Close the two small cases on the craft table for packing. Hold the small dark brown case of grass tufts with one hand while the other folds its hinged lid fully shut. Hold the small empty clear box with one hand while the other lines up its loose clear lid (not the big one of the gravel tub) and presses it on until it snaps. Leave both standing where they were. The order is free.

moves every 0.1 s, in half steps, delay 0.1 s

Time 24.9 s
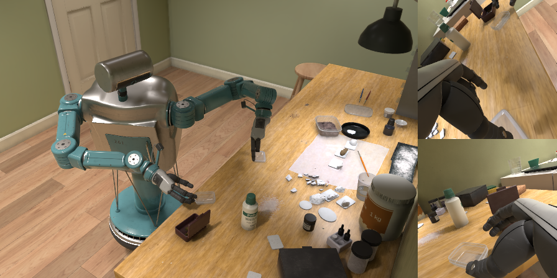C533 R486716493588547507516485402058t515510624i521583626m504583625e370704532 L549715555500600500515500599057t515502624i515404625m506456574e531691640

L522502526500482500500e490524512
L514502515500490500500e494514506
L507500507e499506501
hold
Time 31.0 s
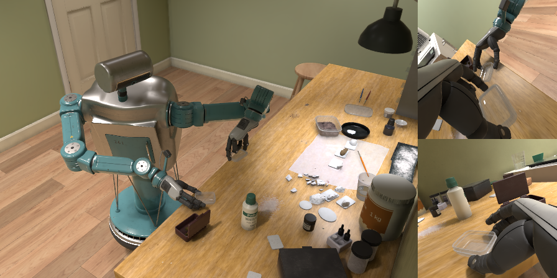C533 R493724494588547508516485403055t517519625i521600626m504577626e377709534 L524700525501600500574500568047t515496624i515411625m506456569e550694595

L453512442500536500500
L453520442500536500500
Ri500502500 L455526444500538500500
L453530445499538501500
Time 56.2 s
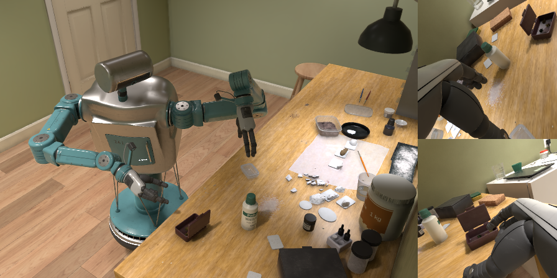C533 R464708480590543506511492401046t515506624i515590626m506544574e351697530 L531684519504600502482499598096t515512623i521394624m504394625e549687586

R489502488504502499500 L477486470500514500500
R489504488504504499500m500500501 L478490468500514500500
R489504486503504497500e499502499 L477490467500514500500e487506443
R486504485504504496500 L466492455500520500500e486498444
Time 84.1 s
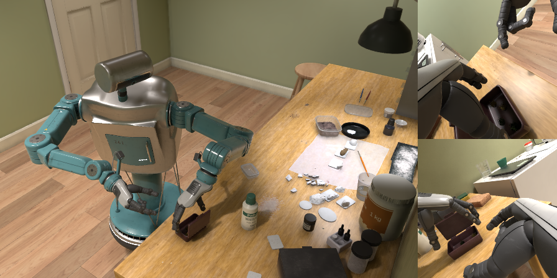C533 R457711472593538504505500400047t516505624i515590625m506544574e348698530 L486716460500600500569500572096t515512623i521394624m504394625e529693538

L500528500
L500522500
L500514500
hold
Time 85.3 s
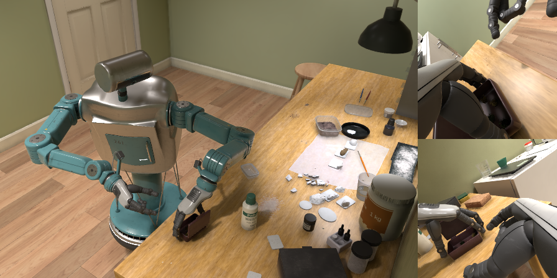C533 R457711472593538504505500400047t516505624i515590625m506544574e348698530 L486722460500600500569500572094t515507624i521400625m504397625e530694539

Lt500499500i501500500m500505500
Lm500505500
Lm500501500
Lt500491501i500506501m500501500
Lt500485502i499509501m500502500
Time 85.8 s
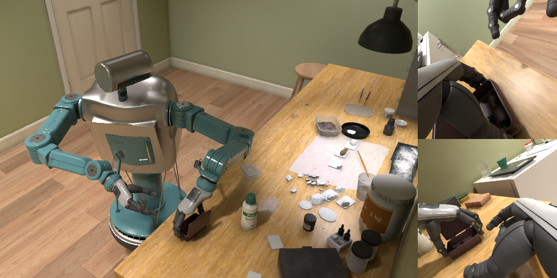C533 R457711472593538504505500400047t516505624i515590625m506544574e348698530 L486722460500600500569500572089t515505624i522402625m504401625e530694539

Lt500482502i499511501m500504500
Lt500484502m500505501
Li500511502
hold
Lm500505500
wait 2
L500486500
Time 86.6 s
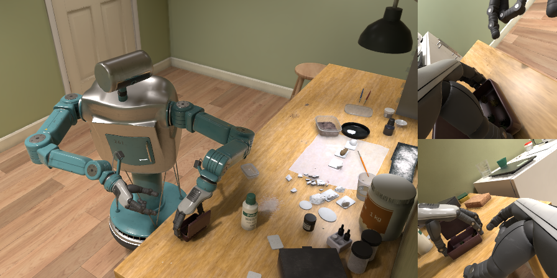C533 R457711472593538504505500400047t516505624i515590625m506544574e348698530 L486721460500600500569500572087t515504624i522402625m504401625e530694539

L500470500500502500500
L500464506500510500500
L501472513500520500500
L504484518500528500500
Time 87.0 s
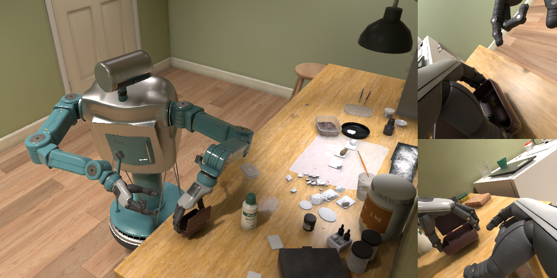C533 R457711472593538504505500400047t516505624i515590625m506544574e348698530 L486715462500600500574500567087t515504624i522402625m504401625e529692538

L504496521500532500500
L502502523500534500500
L502502523500534500500
L502502523500534500500
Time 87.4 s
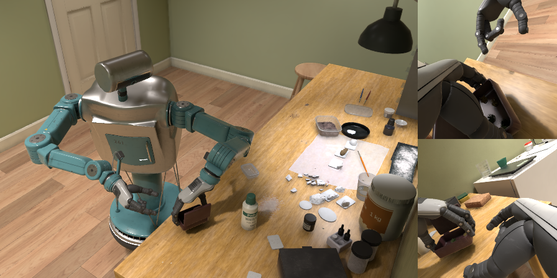C533 R457711472593538504505500400047t516505624i515590625m506544574e348698530 L487715466500600499588500547087t515504624i522402625m504401625e529693538

L505502523500534500500
L505502523500534500500
L502502523500534500500
L502502523501534499500
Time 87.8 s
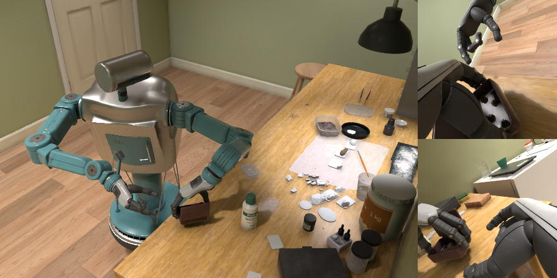C533 R457711472593538504505500400047t516505624i515590625m506544574e348698530 L488715471500600499597500523087t515504624i522402625m504401625e529694537

L504506521501532499500e496494496
L502516514500524500500
L501526510500514500500
L500530506
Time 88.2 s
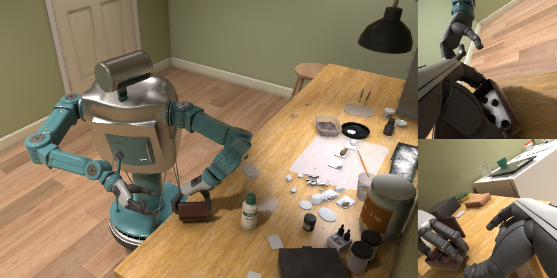C533 R457711472593538504505500400047t516505624i515590625m506544574e348698530 L488719475500600499600500505087t515504624i522402625m504401625e528694537

L500522503500502500500
L501512501
hold
hold
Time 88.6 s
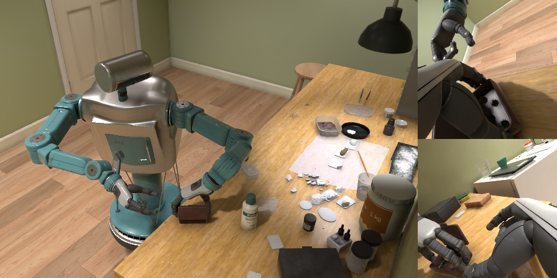C533 R457711472593538504505500400047t516505624i515590625m506544574e348698530 L488722475500600499600500504088t515504624i522401625m504401625e529696537

Lt501492501i500505501m500502500
Lt501500500i500501500m500501500
Lt500501500i500499500m500499500
Lt500501500i500499500m500498500
Lt500501500i500498500m500497500
Lt500502500i500497500m500497500
Lt500507499i500494499m500495500
Lt500505499
hold
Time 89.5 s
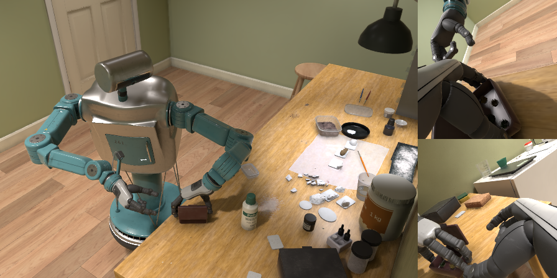C533 R457711472593538504505500400047t516505624i515590625m506544574e348698530 L488722475500600499600500504096t515512623i522394624m504394625e529696537

hold
Li499501500
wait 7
L500496500
L500486500
L500474500
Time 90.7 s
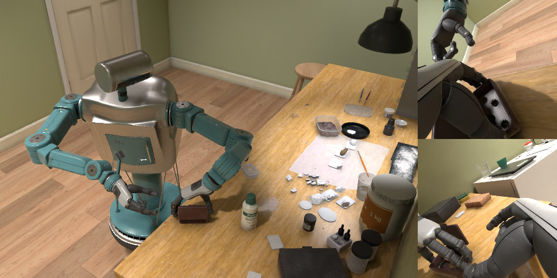C533 R457711472593538504505500400047t516505624i515590625m506544574e348698530 L488721475500600499600500504096t515512623i521395624m504394625e529695537

L500466500
L500470500
L499476499
L500484500
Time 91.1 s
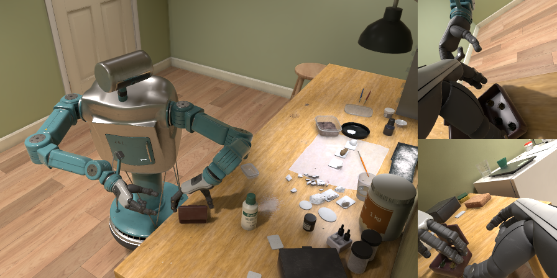C533 R457711472593538504505500400047t516505624i515590625m506544574e348698530 L488715475500600499600500504096t515512623i521395624m504394625e528693536

hold
hold
hold
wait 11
R506504500t500499500 L500484500t500491502i500508502m500503500
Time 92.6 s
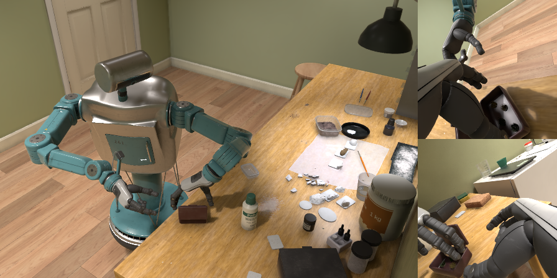C533 R457711472593538504505500400047t516505624i515590625m506544574e348698530 L488714475500600499600500504096t515512623i521395624m504394625e527692536

R514510500 L499464499t500486502i500513502m500509500
R521518502 L499442496t500484501i500515501m500512500
R524522499 L500428489500496500500t500488500i500511500m500512500
R530528499 L505422468500484500500t500490500i500509500m500512500
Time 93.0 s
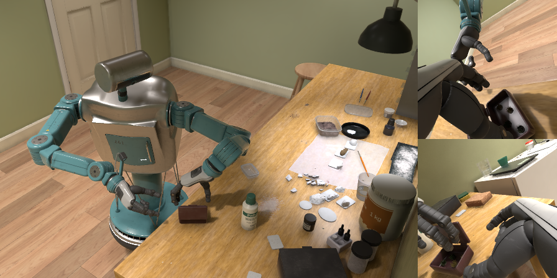C533 R460713472593538505505500400048t516504624i515590625m506544574e352700530 L488705474500600499600500505075t515497625i521409626m504404625e524687533

R533528499 L509426445500474500500t500494500i500510500m500512500
R528526501 L509444434500470500500t500494500i500503500m500511500
R523520501 L509462434500468500500i500504500m500505500
R517516500 L509496442500470497500t500497500m500503500
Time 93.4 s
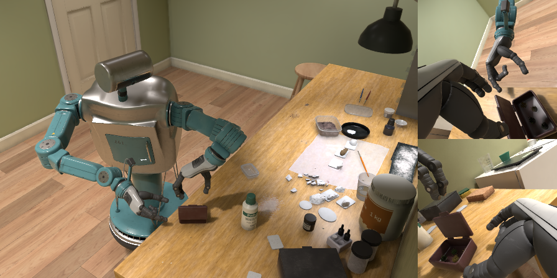C533 R466719472593538505505500400048t516504624i515590625m506544574e358704530 L490691463499600500597501523056t515489625i521418626m504419625e509675526

R514512500 L508530454500476497500t500499500m500501500
L507544466499486499500
R503502500 L503536480497492500500t500498500i500502500m500501500
L500520492t500493499i500505499m500503499
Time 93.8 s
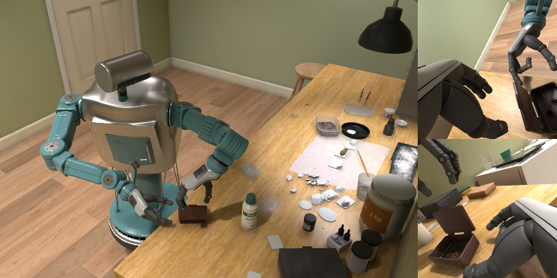C533 R468721472593538504505500400048t516504624i515590625m506544574e360706530 L491696455500600500593500537052t515487625i521420626m504420625e506676524

L503508497500498500500t500499500i500500499m500501500
hold
hold
R514504500501502499500 L497512500
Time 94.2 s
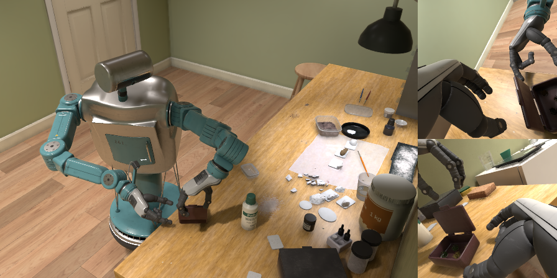C533 R468721472593538504505500400048t516504624i515590625m506544574e360706531 L491698454500600500593500538049t515485624i521421625m504421625e507677524

R528508501 L497524500
R538512502500502500500 L500536500e528524509
R535512502 L500538500
R530512502500502500500 L499534501
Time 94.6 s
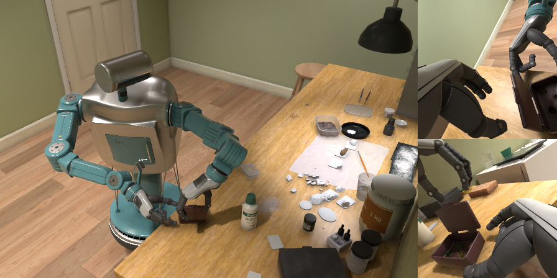C533 R474723473593537504504500400048t516504624i515590625m506544574e367708531 L491703454500600500593500538050t515485625i521420625m504421625e512682525

R523510501 L497524500
R514506500 L500512500
hold
hold
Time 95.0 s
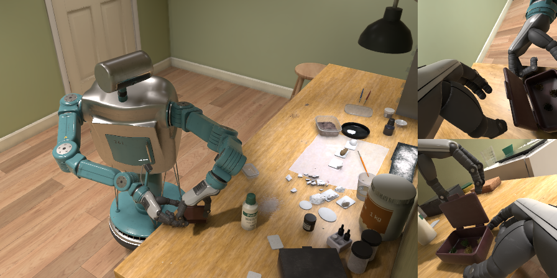C533 R478724473593537503503500400048t516504624i515590625m506544574e370709532 L491707454500600500593500538050t515485625i521420625m504421625e513684526

L500500500
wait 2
Rt500505500i500495500
hold
Rt500505500i500495500
Rt499505500i500495500
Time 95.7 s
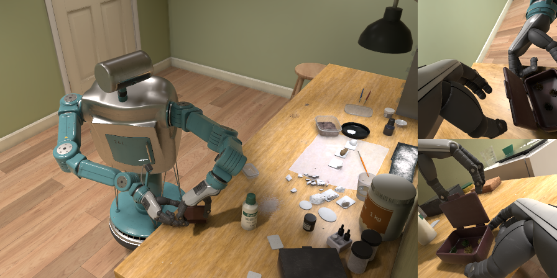C533 R478724473593537503503500400039t515510624i515584625m506544574e370709532 L491707454500600500593500538050t515485625i521420625m504421625e513684526

Ri500495500
Rt500504500i500495500
Rt500503500i500497500
Rt501510499i501490499m500500497
Rt501517498i501483498
Rt501518498i501482498m500500497
Rt501519497i502480497m500500497
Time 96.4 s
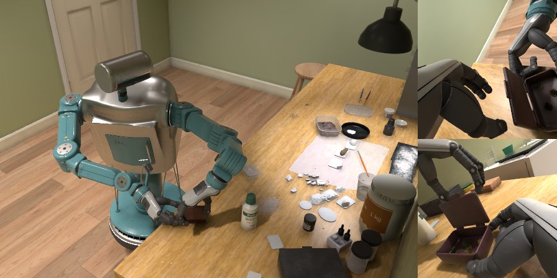C533 R478724473593537503503500400035t515512624i515581625m506544571e370709532 L491707454500600500593500538050t515485625i521420625m504421625e513684526

Rm500500497
Rm500500497
Rt501519498m500500497
hold
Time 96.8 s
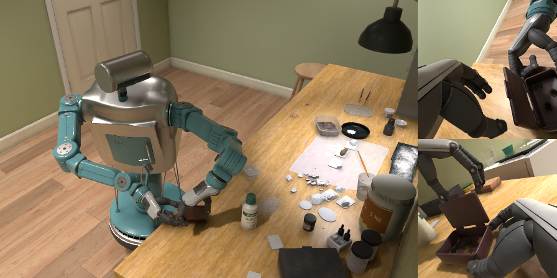C533 R478724473593537503503500400035t515512624i516581625m506544568e370709532 L491707454500600500593500538050t515485625i521420625m504421625e513684526

Rm500500497 L499500501500502500500
L498500504500508500500
Rm500500497 L498500507500512500500
L498498507500514500500
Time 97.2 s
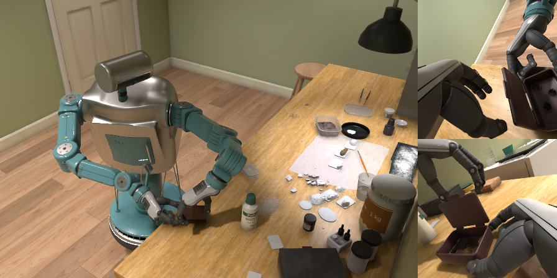C533 R478724473593537503503500400035t515512624i516581625m506544564e370709532 L491707455500600500594500533050t515485625i521420625m504421625e513684525

L498498507500514500500
Rm500501499 L498500507500514500500
L498500507500514500500
L498498507500514500500
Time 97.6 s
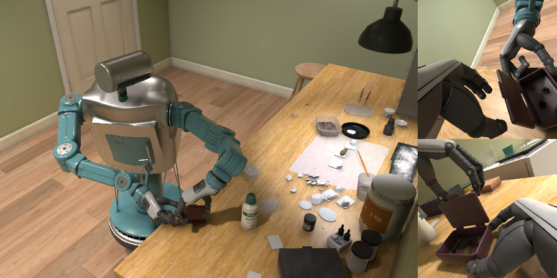C533 R478724473593537503503500400036t515512624i516581625m506545563e370709532 L490707456500600500597500523050t515485625i521420625m504421625e510683524

L498498507500514500500
L498500507500514500500
L498500507500514500500
L498500507500514500500
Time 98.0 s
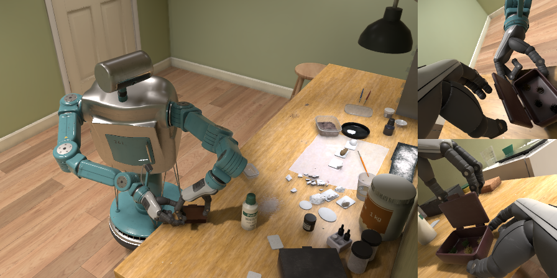C533 R478724473593537503503500400036t515512624i516581625m506545563e370709532 L490707458500600499599500513050t515485625i521420625m504421625e508682523

L497500508500514500500
L497498508500514500500
L500496517501512499500
L499492531
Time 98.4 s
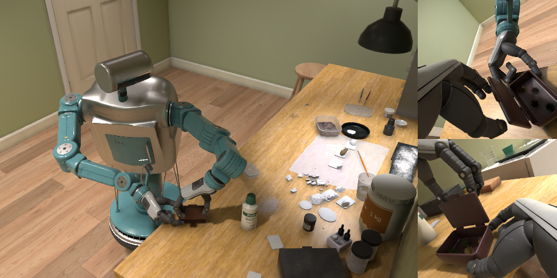C533 R478724473593537503503500400036t515512624i516581625m506545563e370709532 L489707460500600500600500503050t515485625i521420625m504421625e507681523

L500494544500502500500
L500500550
L497510547
L499518542e549522534
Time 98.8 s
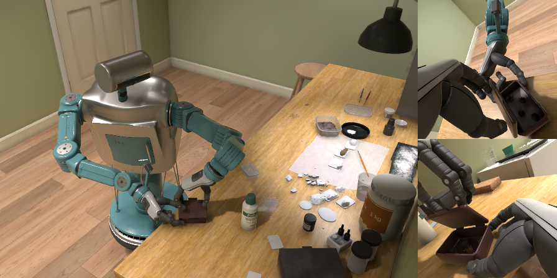C533 R478724473593537503503500400036t515512624i516581625m506545563e370709532 L489707470500600499600500502050t515485625i521420625m504421625e520688530

L500524538e543518534
Rt502520497 L501528533
L498528524
L498524516
